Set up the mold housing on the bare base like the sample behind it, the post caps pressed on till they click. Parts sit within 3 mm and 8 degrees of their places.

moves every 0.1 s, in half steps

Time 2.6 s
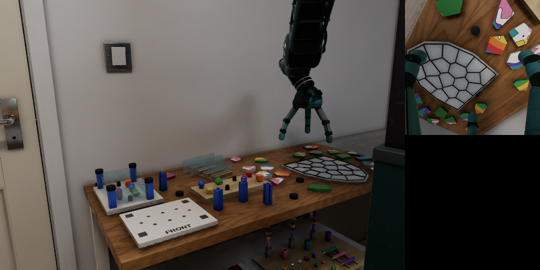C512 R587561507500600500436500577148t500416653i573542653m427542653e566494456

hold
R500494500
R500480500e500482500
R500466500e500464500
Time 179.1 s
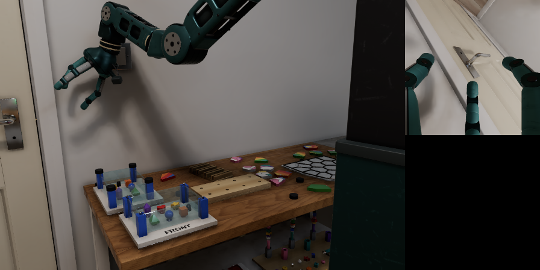C512 R406515471423558475457423454079t500426655i553531658m493504653e493491441

R500544500t500496499i508504498e500542500
R500542500t500497500i508504498e500540500
R500538500t500497500i508504498e500538500
R500536500t500497500i508504498e499538502
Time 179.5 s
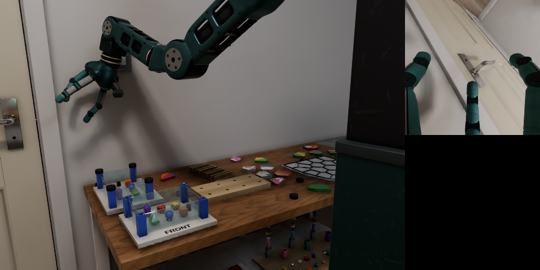C512 R406524471423558475457423454089t500421654i563536656m493504653e493500441

R500536500t500495499i508504498e497540501
R500540500t500495498i507504497e499542502
R500544500t500494498e500544500
R500542500e500542500
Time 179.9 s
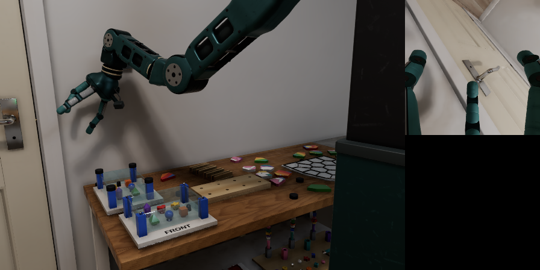C512 R406533471423558475457423454101t500414652i572542653m493504653e493508441

R500542500t500497499e500542500
R500542500t500496499e500542500
R500542500t500497499e500542500
R500540500e500542500
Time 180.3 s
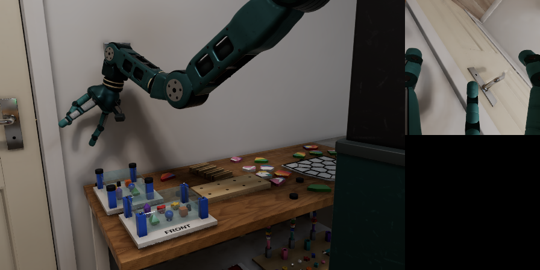C512 R406542471423558475457423454105t500409651i573542652m493504653e493517441

R500542500e500542500
R500540500t500501500e500542500
R501542498e500542500
R500538500e499540502
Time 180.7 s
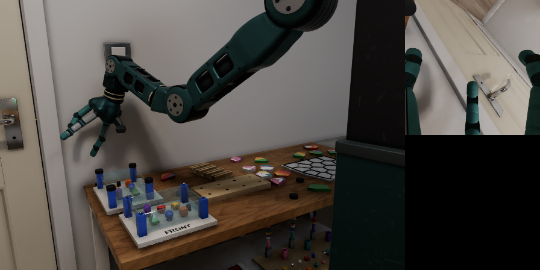C512 R406550471423558475457423454105t500410651i573542652m493504653e493526441

R500530500e497538501
R500518500e497526503
hold
hold
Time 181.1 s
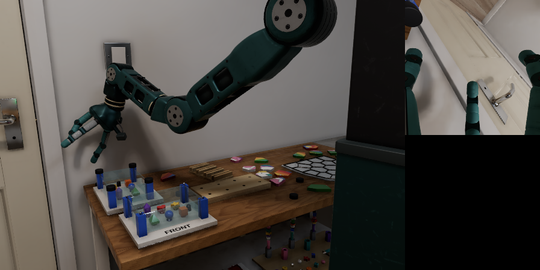C512 R406555471423558475457423454105t500410651i573542652m493504653e492531441

hold
hold
hold
R497502508
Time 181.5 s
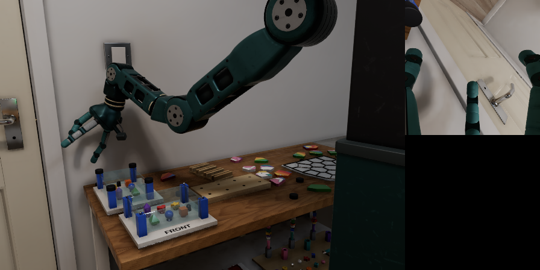C512 R406555471423558475457423454105t500410651i573542652m493504653e493531441

R493508514499500504500
R484538526497502508500
R483572532495502507500
R490578524496502505500
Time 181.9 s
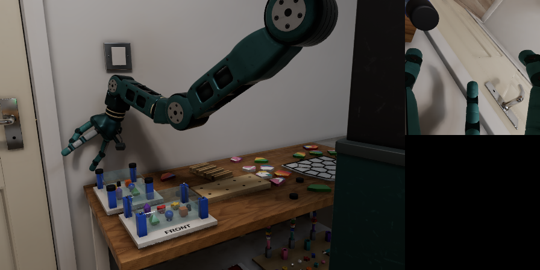C512 R403564476420554474460420456105t500410651i573542652m493504653e493530443

R496562511
R499536502
hold
hold
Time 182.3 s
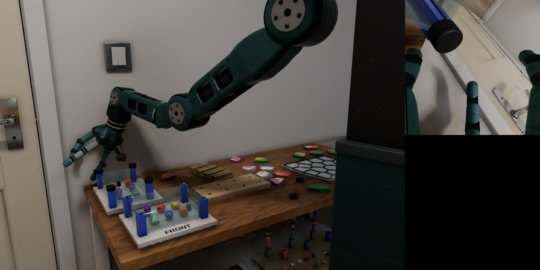C512 R402570477420554474460419456105t500410651i573542652m493504653e493530443

hold
R500510500
R500518500
R500520500
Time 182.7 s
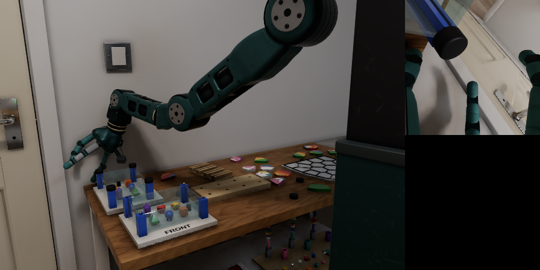C512 R402572477420554474460419456105t500410651i573542652m493504653e494530443

R499514502
R499508502
R500504500
hold
hold
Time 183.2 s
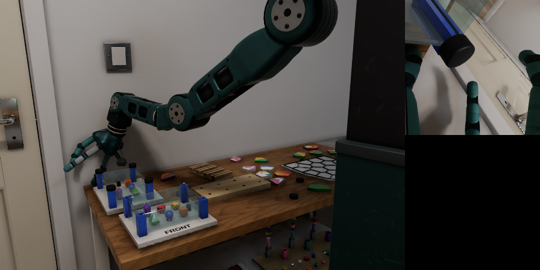C512 R402574477420554474460419456105t500410651i573542652m493504653e494530443

hold
R500502500
R500504500
hold
hold
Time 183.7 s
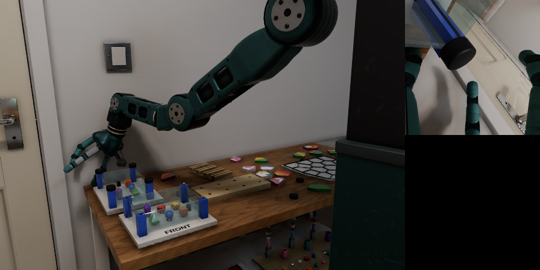C512 R402575477420554474460419456105t500410651i573542652m493504653e494530443

hold
R500494500
R500488500
R506488502
R512494502502500501500
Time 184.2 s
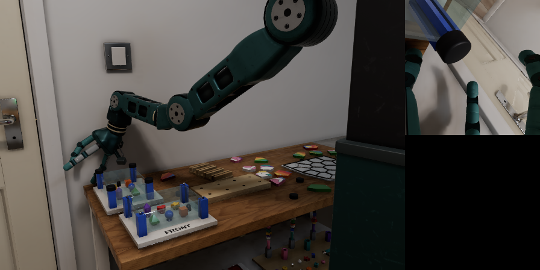C512 R403573477420554474460420456105t500410651i573542652m493504653e494530443

R510502501
hold
R499504502
hold
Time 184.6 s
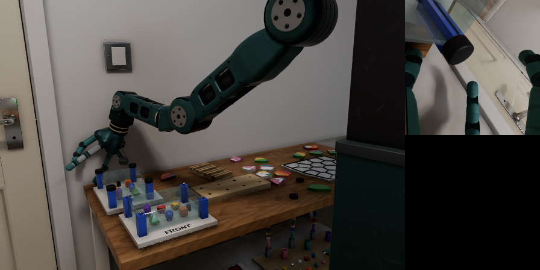C512 R404574477420554475460420456105t500410651i573542652m493504653e495532443

R500502500
hold
hold
R499502497
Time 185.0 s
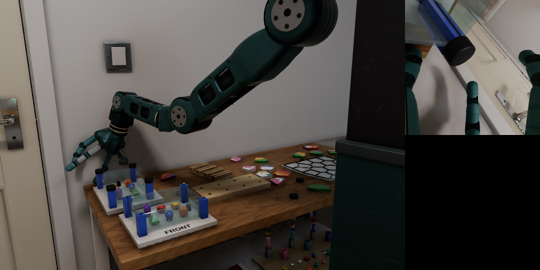C512 R404574477420554475460420456105t500410651i573542652m493504653e495532443

R498504495498500499500
R503502499
R511500506
R519500511
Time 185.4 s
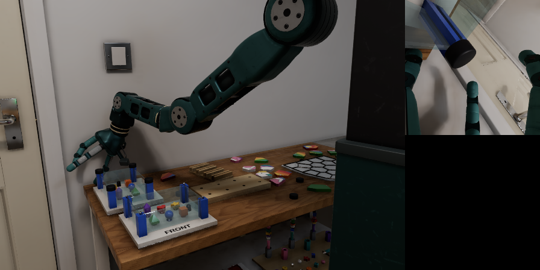C512 R404574477420554474460420456105t500410651i573542652m493504653e495532443

R523500512
R525500513
R524500510
R518500508
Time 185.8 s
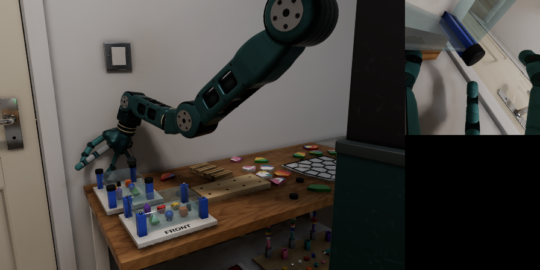C512 R410574480420554475460419456105t500410651i573542652m493504653e498535444

R514500509
hold
hold
hold
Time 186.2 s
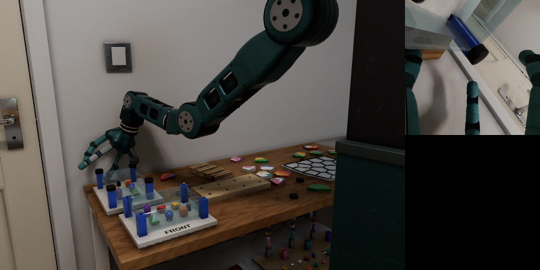C512 R411574481420554474460419456105t500410651i573542652m493504653e499535444

R498500499
R496500499
R502498501
R511498506
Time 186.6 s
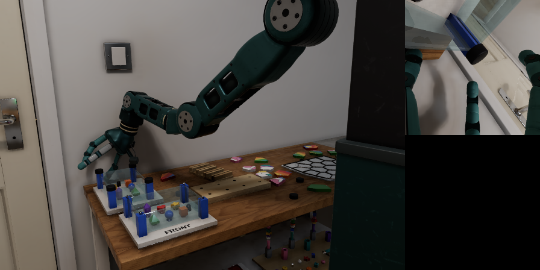C512 R411574481420554474460420456105t500410651i573542652m493504653e499535444

R519500511
R523500512
R523500512
R521500512
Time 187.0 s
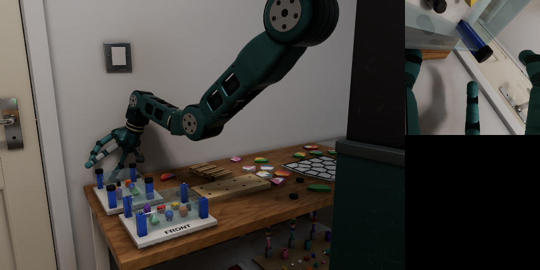C512 R416574483420554475460420456105t500410651i573542652m493504653e502537445

R522500510
R524500510
R523500512
R521500512
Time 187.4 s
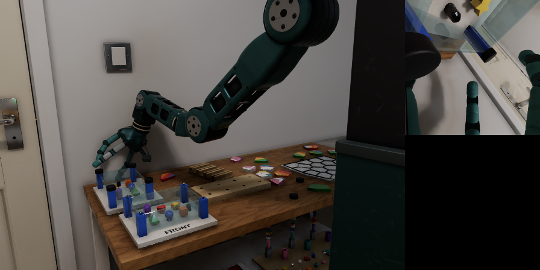C512 R420574486420554474460419456105t500410651i573542652m493504653e505539445

R518500510
R514500507
hold
hold
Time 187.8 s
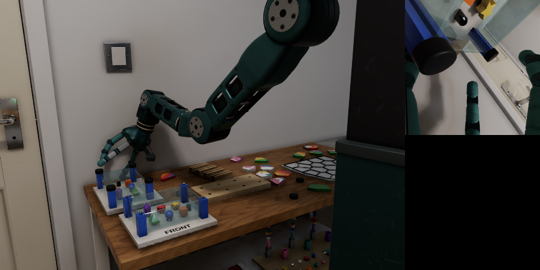C512 R423574487420554474460419456105t500410651i573542652m493504653e506539446

hold
R496500505503500499500
R493500508
R499500508
R509500505
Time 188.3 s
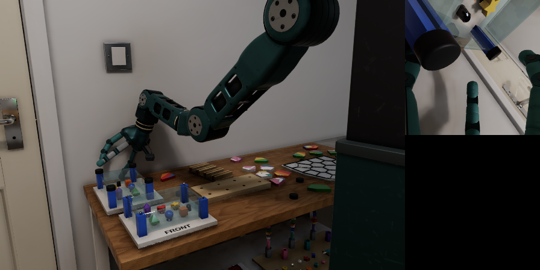C512 R422574488420555475460420455105t500410651i573542652m493504653e505538447

R518500504
R520500505
R521500505
R521500505
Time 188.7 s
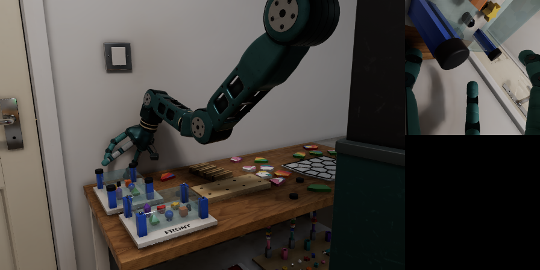C512 R426574489420555475460420455105t500410651i573542652m493504653e508540447

R521500505
R520500505
R518500504
R514500503
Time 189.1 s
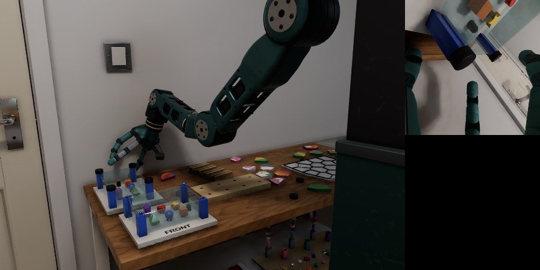C512 R430574490420555475460420455105t500410651i573542652m493504653e510542447

hold
hold
hold
R495498509499500502500
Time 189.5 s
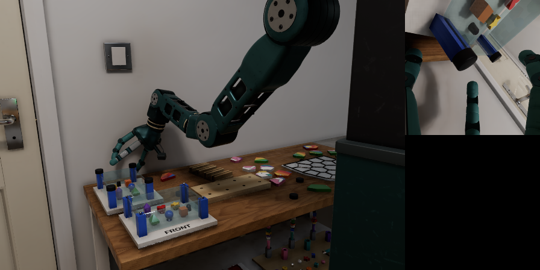C512 R431574490420555475459420455105t500410651i573542652m493504653e511542447

R494498517
R501500515
R511500506
R519500500
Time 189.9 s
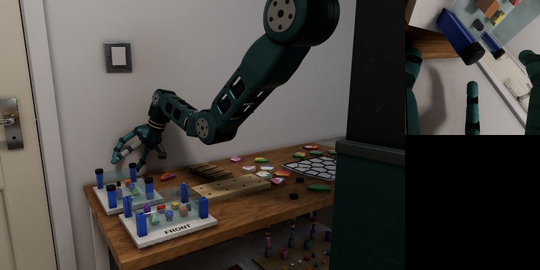C512 R431574493420554475460420456105t500410651i573542652m493504653e511541448

R524500498
R527500497
R527500497
R526500498
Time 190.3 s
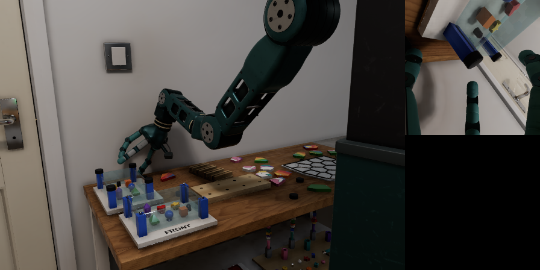C512 R436574492419554475460420456105t500410651i573542652m493504653e514544447

R524502498
R520500498
R515500499
hold
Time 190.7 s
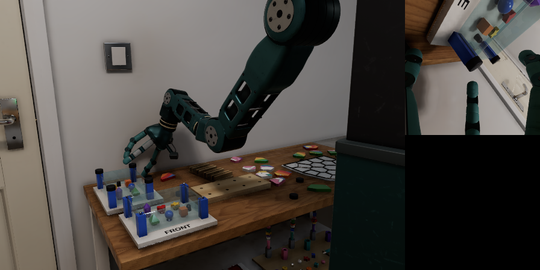C512 R440574492420554475460420456105t500410651i573542652m493504653e516546446

hold
hold
R498490499
R499482497501500498500
R508480488506498489500
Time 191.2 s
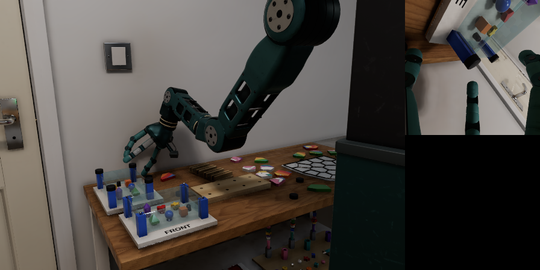C512 R440572492420554475460420456105t500410651i573542652m493504653e516545446

R522486478511494481500
R531490473516492474500
R528490474516492474500
R518494485508494484500
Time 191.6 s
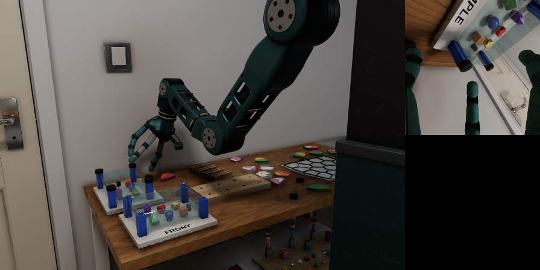C512 R445570488429567477451430448105t500410651i573542652m493504653e514546443

R506498494
hold
R499500502500500500500
hold
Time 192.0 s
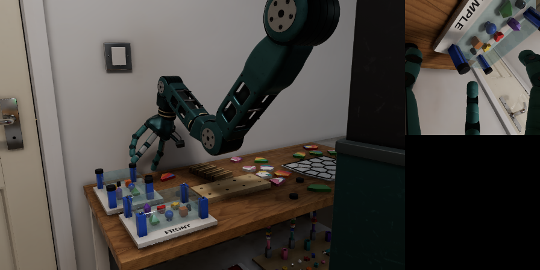C512 R447570486433571477449434445105t500410651i573542652m493504653e514546443

Rm499500500
Rm490506503
Rt500502501m469518507
Rt500504501m449530503
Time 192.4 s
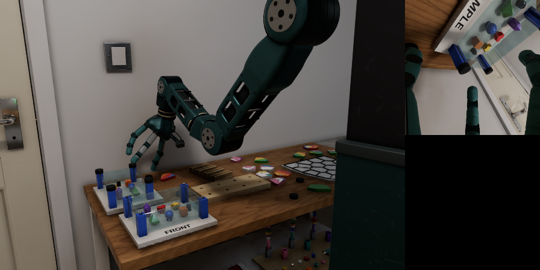C512 R447570486433571477449434445119t500411651i573542652m474515659e514546443

Rt500504501m446531496
Rt500503501m462522493
Rm481511494
Rt500501500
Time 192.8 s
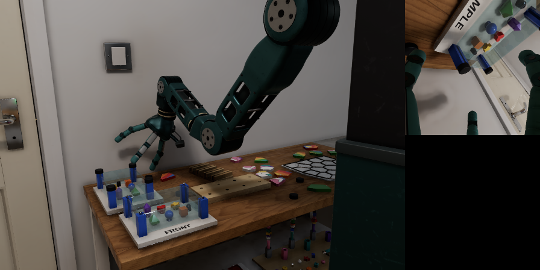C512 R447570486433571477449434445148t500415653i573542652m429541654e514546443

hold
R500500500501500498500t500506500i497498501m502499500
R500500500504498495500t500511500i492495500m507496500
R498500499505496491500t500512500i489494500m510494500
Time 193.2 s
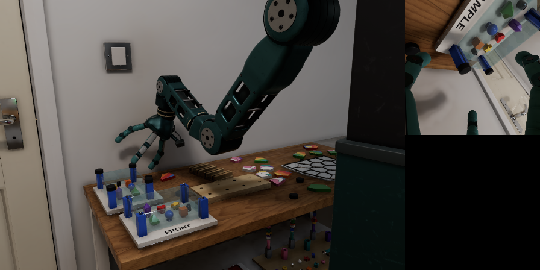C512 R447570486435572478448436444137t500424653i567539653m433539653e513546443

R498500499506496489500t500509500i491495500m509495500
R498500499506496489500t500506500i490494500m509495500
R501502503506496489500t500505500i490494500m509495500
R501502503505498491500t500505500i490494500m509495500
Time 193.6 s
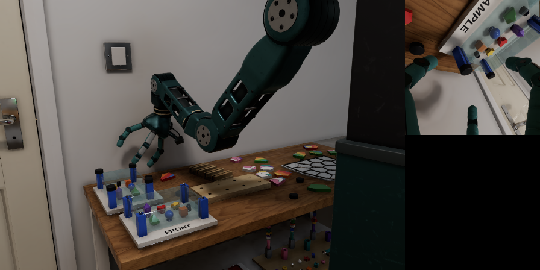C512 R447571487441578479445442440112t500433653i554531653m444532653e511544443

R501502503507498492500t500506500i490494500m509495500
R499504504508496490500t500507500i490494500m509495500
R501504504506496489500t500508500i490494500m510495500
R501504504506496489500t500508500i490494498m510494500
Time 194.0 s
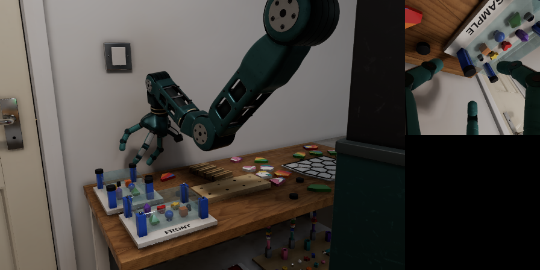C512 R447571488447583482442449436089t500442653i542524653m455526653e509543443

R501506504506498489500t500508499i490494492m510494496
R500506506506498489500t500508500i490494488m510494491
R502506507505496491500t500509500i489494487m510494487
R502506507505496491500t500512494i490494491m510494488
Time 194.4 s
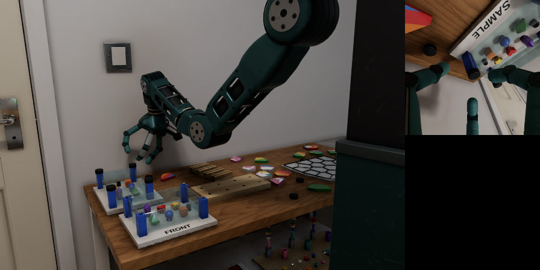C512 R448573489453587484441455433059t500453652i528516639m470518642e507542443

R502508507508498490500t500512489i492496495m510495492
R501508504508498490500t500511486i498499498m503498496
R502508507506496489500t500512490i498499500m502499499
R502508507506496489500t500509495m503499500
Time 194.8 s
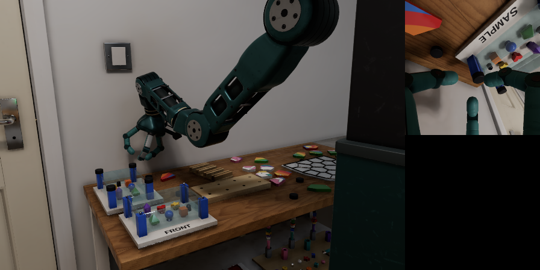C512 R448575490460591487439463430040t500470637i523513636m475514636e505541443

R501510509506498489500t500507498
R501510509506498489500t500495504i497498499m503498499
R503510510505496491500t500493502i499500500m501499500
R503510510507496492500t500501499
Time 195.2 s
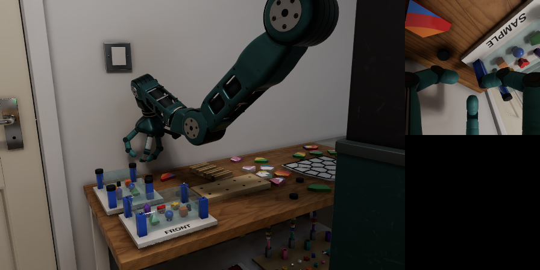C512 R449577492467594490439470427038t500468639i521512636m478513636e503539443

R503512510508498490500t500506497
R501512509506498489500t500506498
R501512509506496489500
R502512511506496489500
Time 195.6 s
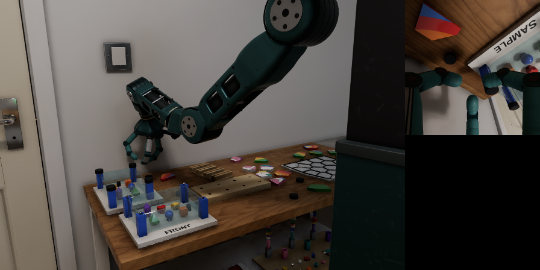C512 R449579494474596493438478424034t500474637i522512636m478513636e501538443

R502512511506496489500
R502514511507498492500
R503514510507498492500
R505516510506496489500
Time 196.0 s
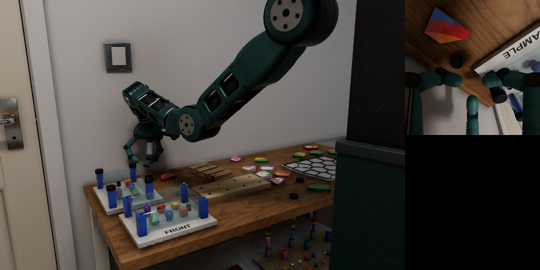C512 R450582496480598497439485423034t500474637i522512636m478513636e500537442

R504514512506496489500
R502514513506498489500
R502514513508498490500
R504516514507496492500
